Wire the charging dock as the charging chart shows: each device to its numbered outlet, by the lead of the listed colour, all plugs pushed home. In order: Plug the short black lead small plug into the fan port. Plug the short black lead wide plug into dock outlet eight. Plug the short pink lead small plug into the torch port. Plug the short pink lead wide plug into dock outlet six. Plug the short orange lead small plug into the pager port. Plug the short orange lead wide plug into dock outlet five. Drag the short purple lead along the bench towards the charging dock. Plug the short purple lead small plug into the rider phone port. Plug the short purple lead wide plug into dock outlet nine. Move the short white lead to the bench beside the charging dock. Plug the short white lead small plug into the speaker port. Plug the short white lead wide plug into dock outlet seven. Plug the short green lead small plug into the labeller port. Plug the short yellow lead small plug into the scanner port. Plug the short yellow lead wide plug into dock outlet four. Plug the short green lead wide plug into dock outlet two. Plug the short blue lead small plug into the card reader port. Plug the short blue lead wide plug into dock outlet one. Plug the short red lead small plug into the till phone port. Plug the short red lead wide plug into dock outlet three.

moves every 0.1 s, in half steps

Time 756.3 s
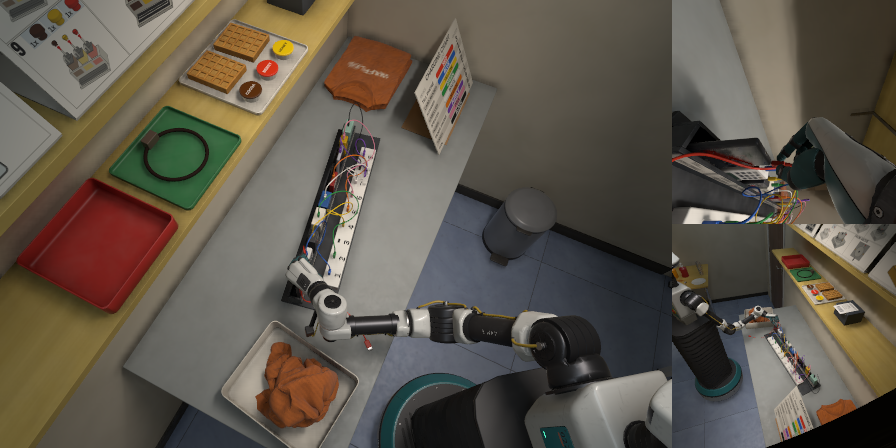C563 R483797368508568573411472535000t510537624i516554626m507544567r490541560l478541554e580779320

hold
hold
hold
hold
hold
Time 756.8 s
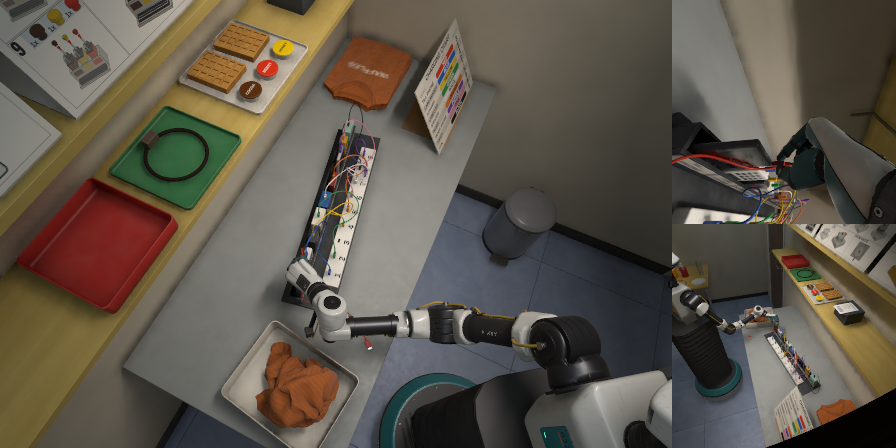C563 R482796368508568573411472535000t510537624i516554626m507544567r490541560l478541554e579779320

R503480499497500501500
R501462496493500501500
R500452494484500502500
R499456487475500503500
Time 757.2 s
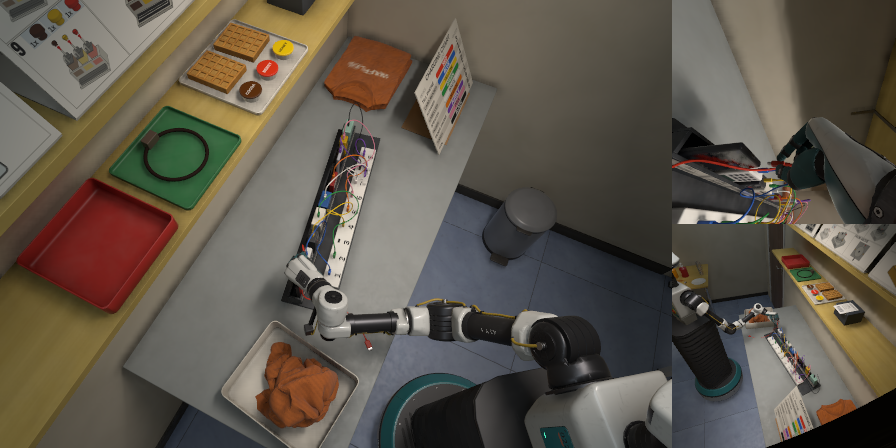C563 R482791367507573568411474537000t511537624i516554626m507544567r490541560l478541554e579778322

R496468479471500503500
R493482474468500504500
R493492474469502503500
R493494475471502503500
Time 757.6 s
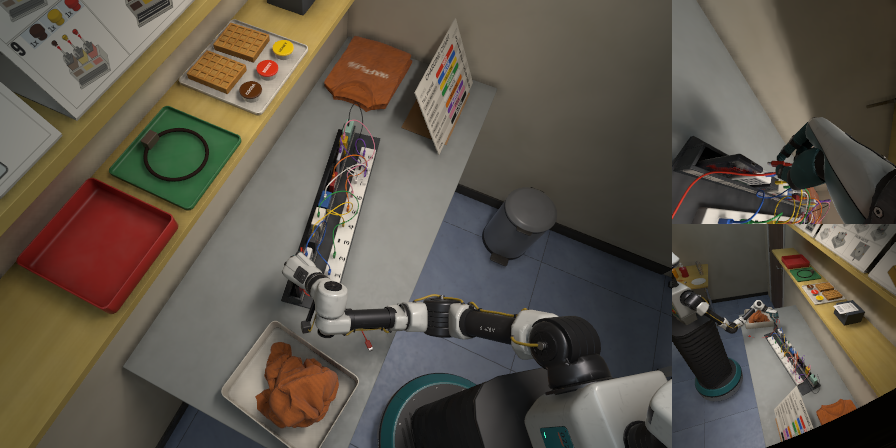C563 R481788362505586551412480543000t511537624i516554626m507544568r490541560l478541554e576776324

R496496483481500503500
hold
R503496497498500499500
hold
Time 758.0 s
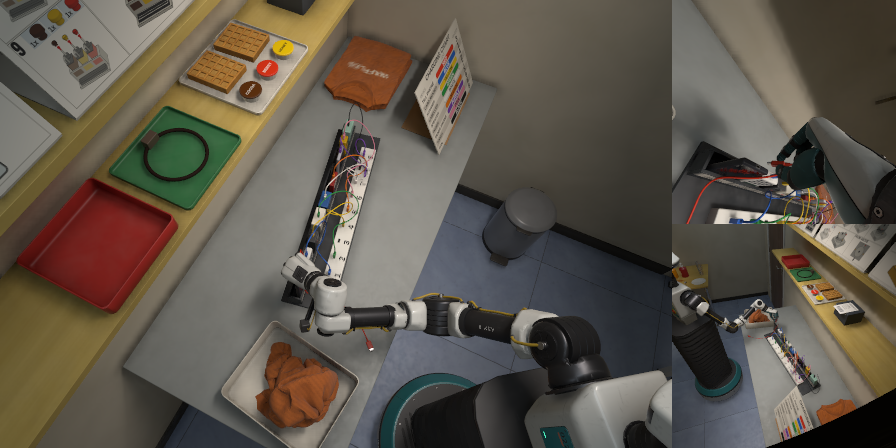C563 R480788360505589545412482544000t511537624i516554626m507544567r490541560l478541554e575775324

hold
hold
R501508496512500496500t501508498i501492497m500500499
R501518492524500494500i502491497m500500498r500501499l501500499
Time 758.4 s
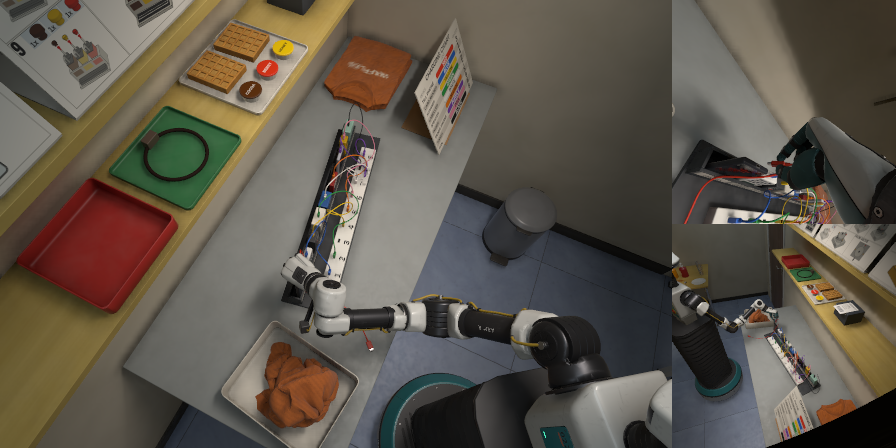C563 R480790360506587549412482543000t510537624i516553626m507544567r490541560l478541554e575775323

R502522490526500493500t501510497i502490496m500500497r500501498l500500498
R501516492522500494500t502509498i502492497m500501498
R501508496512500496500i501492497m500501498r499501498
hold
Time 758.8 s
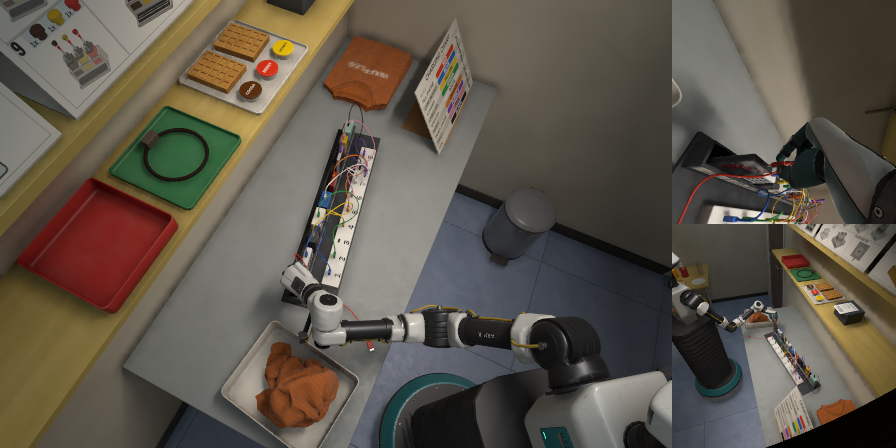C563 R480793359509580560411480541000t509537624i517553625m507545564r490542557l478541552e575778317

R503496499
hold
hold
R499498497
R497500497
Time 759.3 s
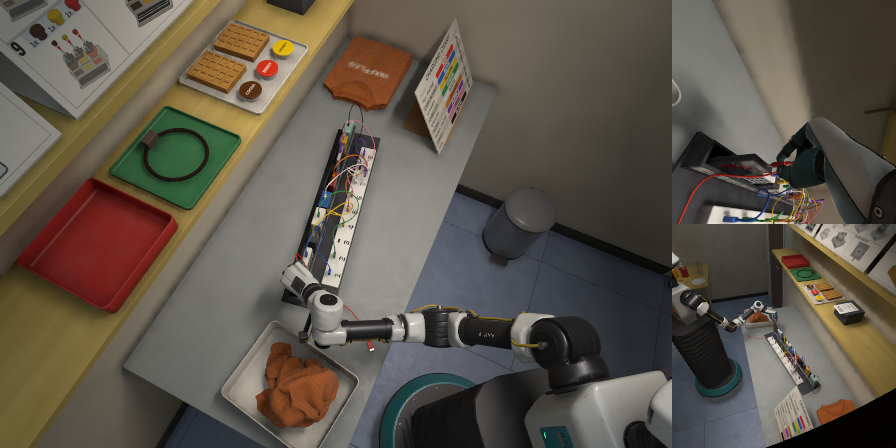C563 R480793359509580560411480541000t509537624i517553625m507545564r489543557l478541552e575778317

R497502497
hold
R503500499
R503500499
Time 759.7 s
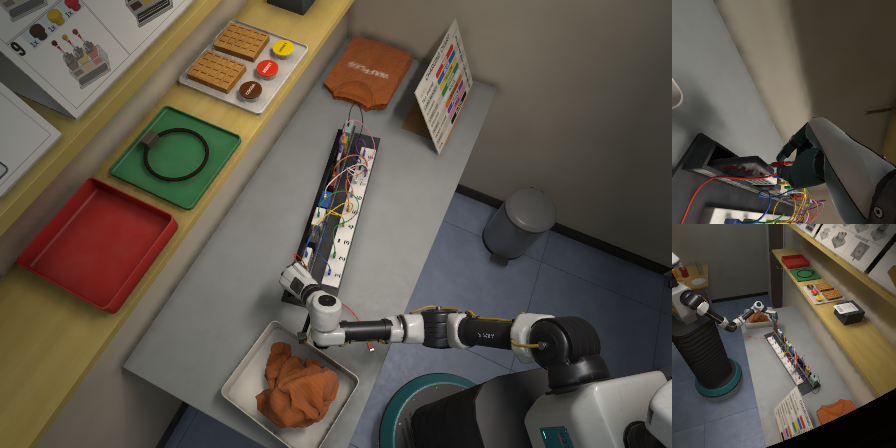C563 R479794359509580559411480541000t509537624i517553625m507545564r489543557l478541552e574778317

R504500501504500500500
R504500501507500499500
R504500500512500498500
R506502496512500496500
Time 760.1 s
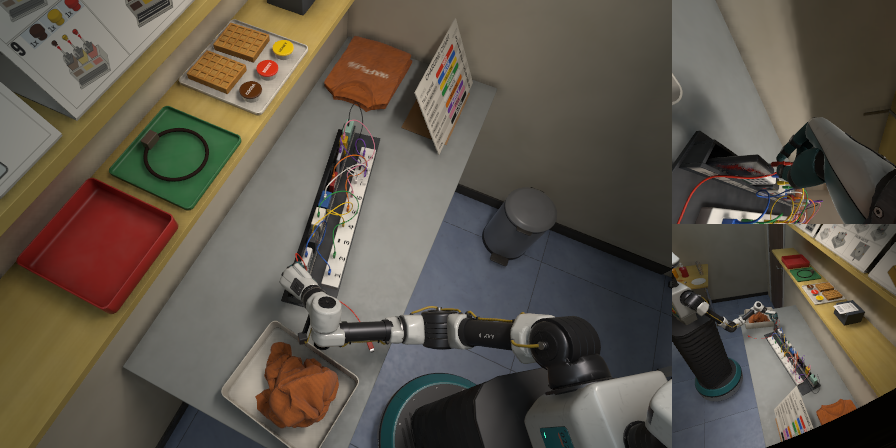C563 R480794360510577563411479540000t509537624i517553625m507545564r489543557l478541552e575778316

R504500495510500497500
Rt502510497i501490497r500500499l501501499
R503498499t502512496i502488495m500500499
Rt502510497i502489496
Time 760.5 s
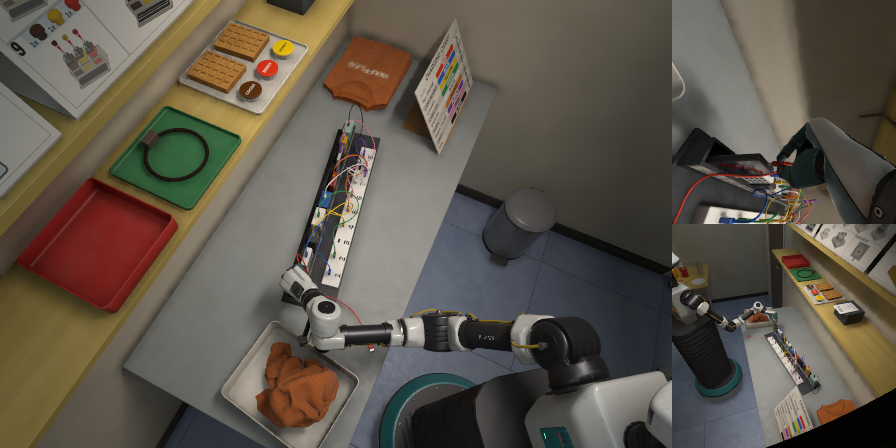C563 R480795359510574566410478539000t509538624i516553626m507545564r490543557l478542551e575779315

Rt503508498i502491497
Rt502509497i501490496
Rt502511496i502488495
Rt501513495i502486494
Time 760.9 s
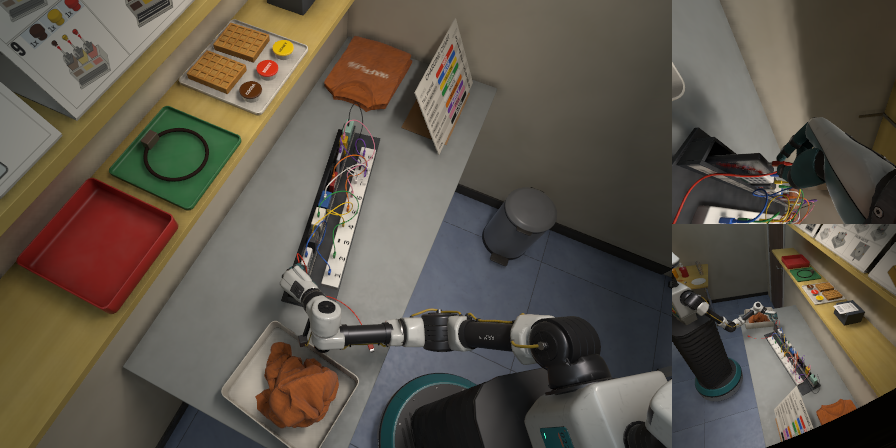C563 R480795360510574566410478539000t509538624i517553625m507545563r490543556l478542551e575779315

Rt501514495i503484494
Rt501515495i502483493
R503498497505500498500t501516494i502482492
R502500494512500496500i500483492
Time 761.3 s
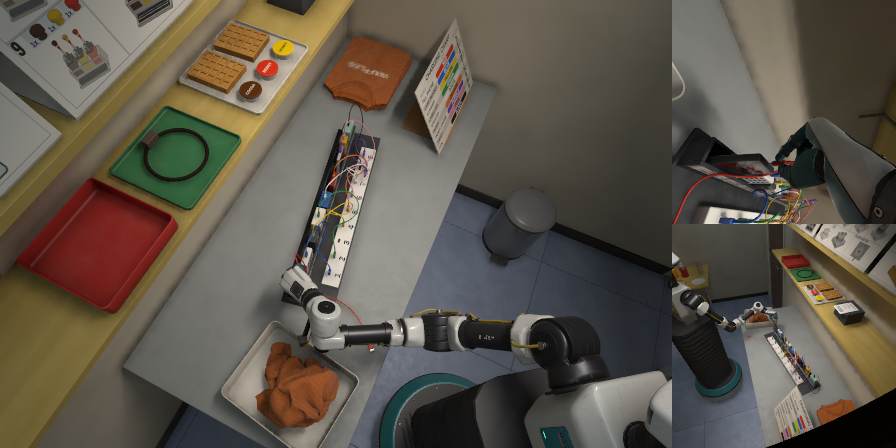C563 R480795360511574567410478539000t507540623i518553626m507545563r490543556l478542551e575779315

R503502493517500494500
R504504491520500493500
R505504493517500494500t503512496i498485493
R505506493512500496500
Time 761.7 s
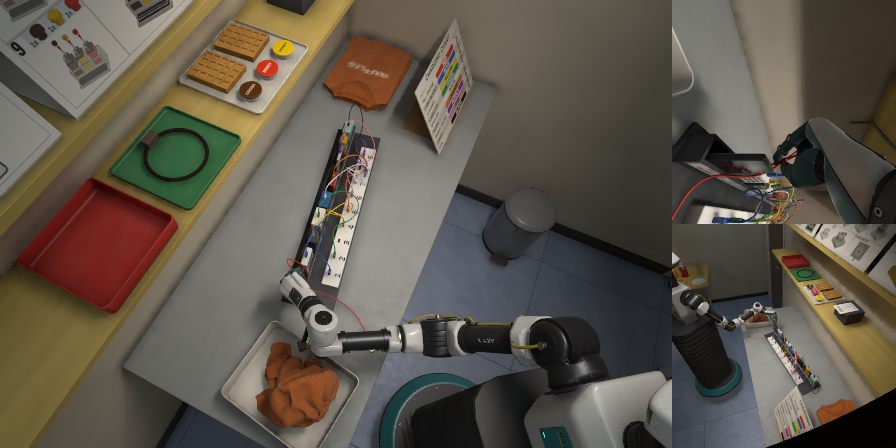C563 R479796358513565575410477536000t506545621i523551625m507545563r490543556l478542551e574779311

R505502498507500499500
Rt511508498i496491496
R503496499t509499501i498503501r500501499
Rt508494503i497507503
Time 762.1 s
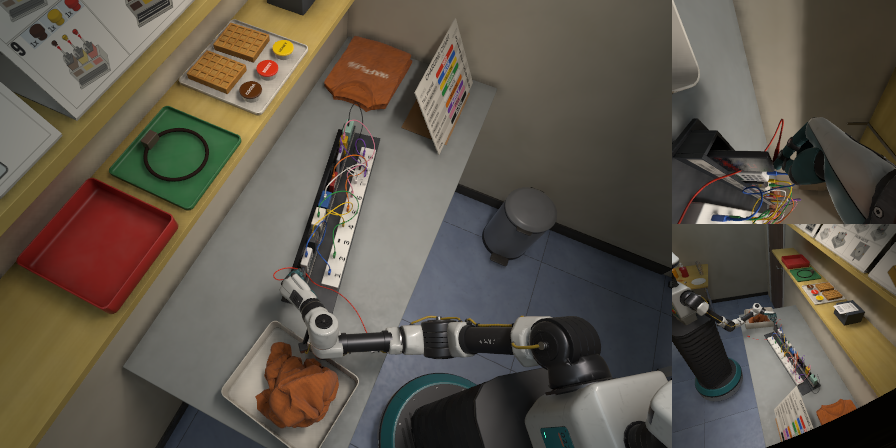C563 R480796358514563577409477535000t509551619i519540620m507545563r490543556l478542551e574780311

Rt507497502i499504502
Rt507499501i499502501
Rt508501501i500500501
Rt507503500i500499500
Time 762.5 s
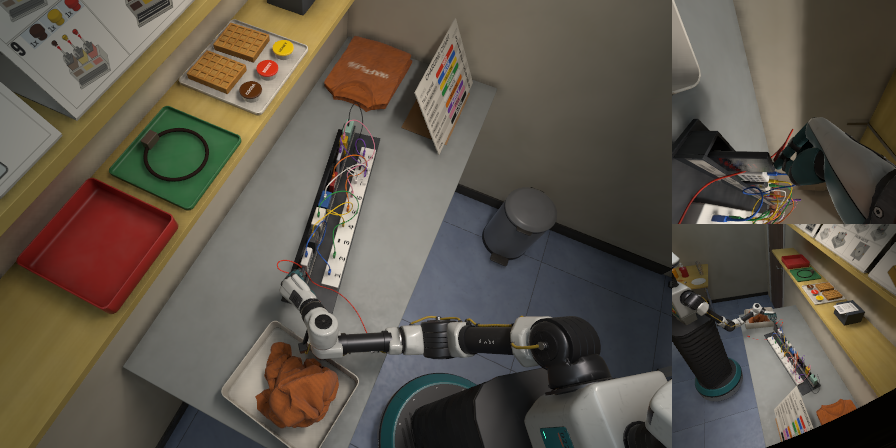C563 R480797358514563577409477535000t508551619i519540620m507545563r490543556l478542551e574780310

Rt508505499i501497499
Rt508504499m500500499l500500499
Rt506495502i499506503m500501498r500501498l499501498
Rt504492503i498508504m500500501r500499500l500500501
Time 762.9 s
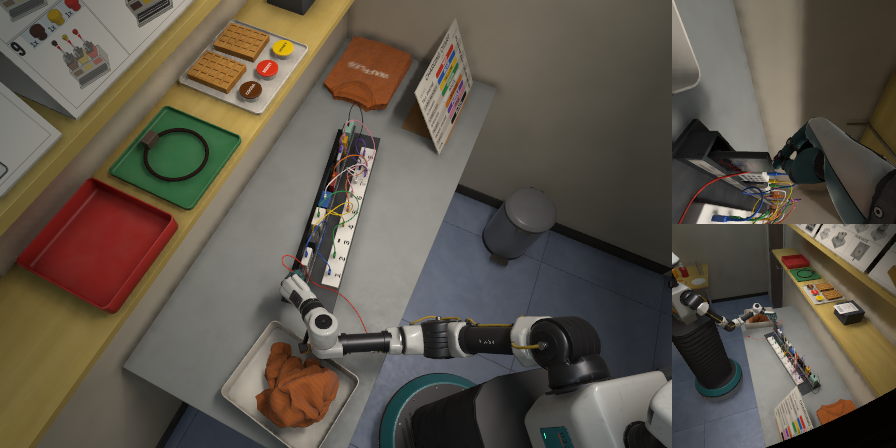C563 R480797358514563577409477535000t510551620i520540621m507545562r490544555l478542550e574780310

Rm500499503r500499502l501499502
Ri500506502m500498504r500498504l501498504
Rt504496503m500499505r500499505l501498504
Rm500499505r500499504l501499504
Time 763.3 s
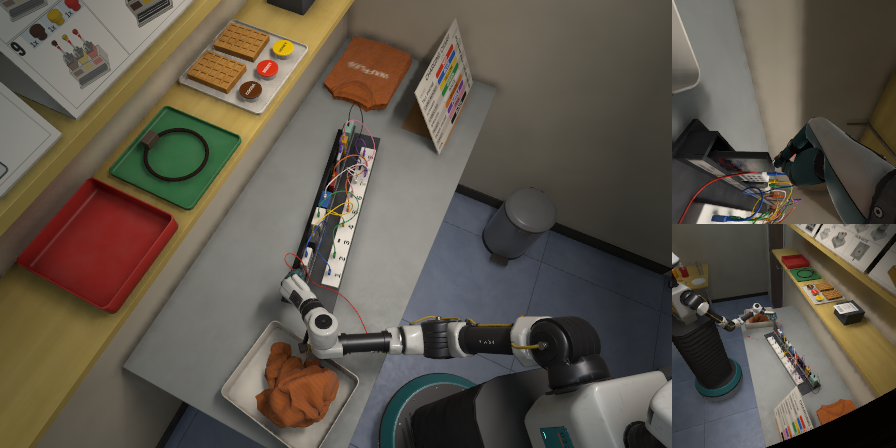C563 R480797358514563577409477535000t508548621i519542623m507544566r490542559l478540553e574780310

Rt504496502m500500504r500499504
Ri500508503m500500504r500499503l500500503
Rt504495502m500500503r500499503l500499503
Rt504496502i501507503m500500503
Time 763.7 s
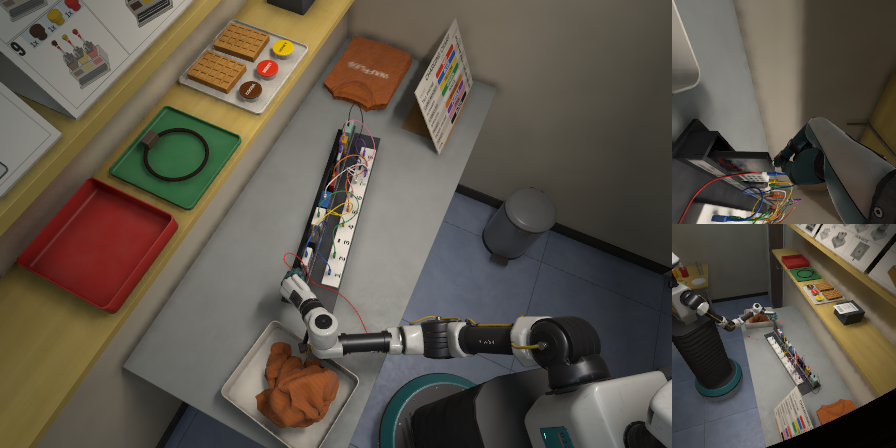C563 R480796358514563577409477535000t508548621i519544623m507544571r490541563l478540557e574780310

Rt503496502i501506502
Rr500500501
Rt503499500i502503501m500500499r500500499l501500499
Rm500500498r500500498l501501498
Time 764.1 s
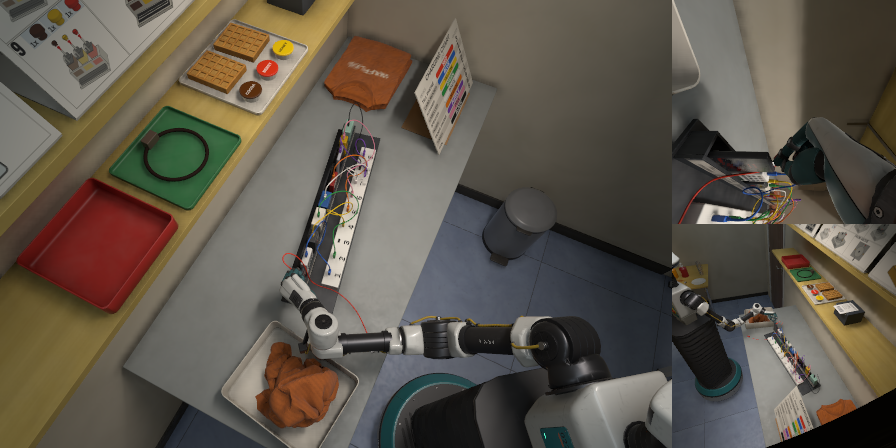C563 R480797358514563577409477535000t509548621i520545623m507544573r490540565l479539558e574780310

Rm500500497
Rt502498501m500500497r500501498l500501498
Rr500501498
R500494494l500500499
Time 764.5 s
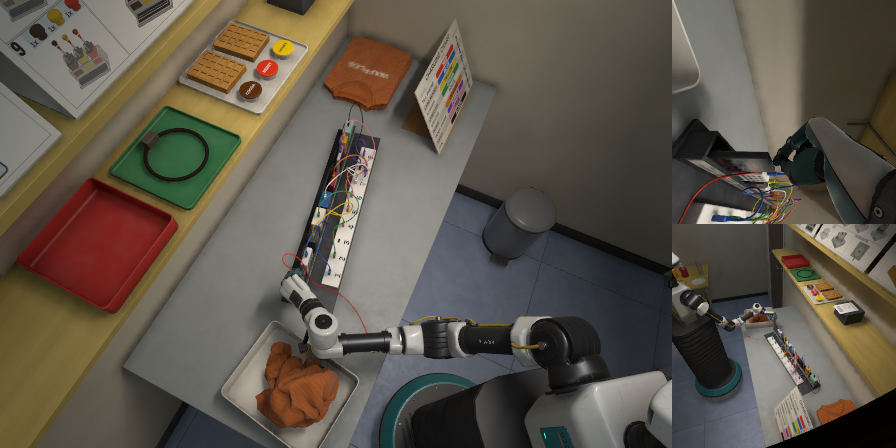C563 R480797358514563577409477535000t510549621i521545623m507544569r490541562l479540556e574780310

R499490487m500500499l500500499
R497488480
R499486476
R499488476
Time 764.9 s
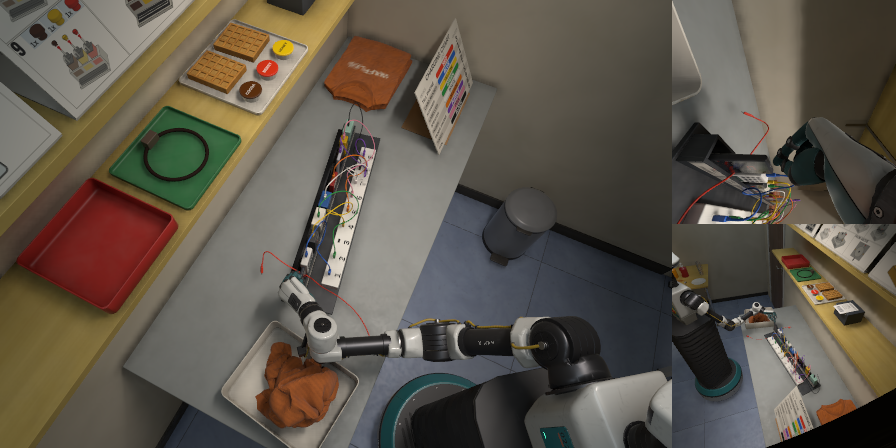C563 R479795355514563577409477535000t510549621i521545623m507544568r490541561l478540555e574780308

R499488480
R499492487
hold
hold
